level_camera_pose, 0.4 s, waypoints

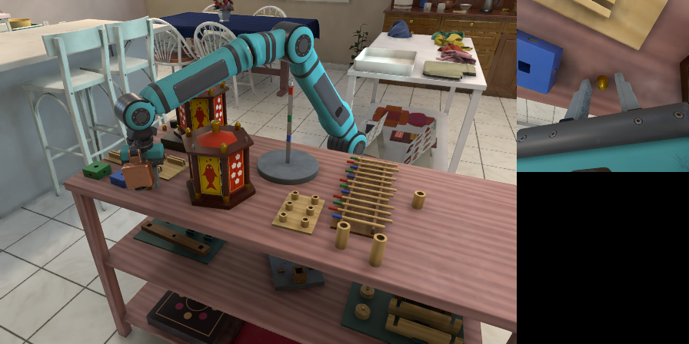R -324 559 870, 0 100 0, 99 0 13, 36. Camera 1336, 0 51 86, 100 0 0
R419640467500600500599500513036

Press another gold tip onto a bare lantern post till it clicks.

R419640467500600500599500513000
